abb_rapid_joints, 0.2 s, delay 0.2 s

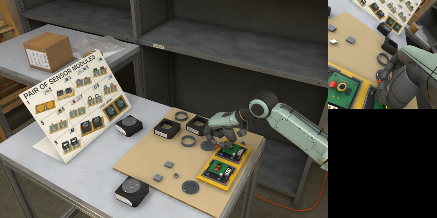R joints 22 -2 111 1 -70 -2, 546 -158 60, 4 -1 -100, 94 -34 4, 0, tips 23 42 129, 25 67 131, 8 53 79, -14 51 71. Torso joints 832. Base. Camera 416 696 829, 30 -76 -58, -94 -34 -3
MoveAbsJ [21.6,-1.7,110.8,1.5,-69.9,-1.8], vmax, fine, tool0;
g_MoveTo 0.0;
Set_thumb [22.5,42.4,128.7];
Set_index [24.9,66.9,130.9];
Set_middle [8.2,53.3,79.1];
Set_ring [-13.5,50.6,71.1];
Set_torso [832.0];
Set_base [0.0,0.0,0.0];

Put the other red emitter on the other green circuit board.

MoveAbsJ [25.9,-6.2,114.2,3.8,-69.4,-5.8], vmax, fine, tool0;
g_MoveTo 0.3;
Set_thumb [23.4,47.2,126.6];
Set_index [25.6,62.8,128.8];
Set_middle [8.2,53.3,79.0];
Set_ring [-13.5,50.6,71.0];
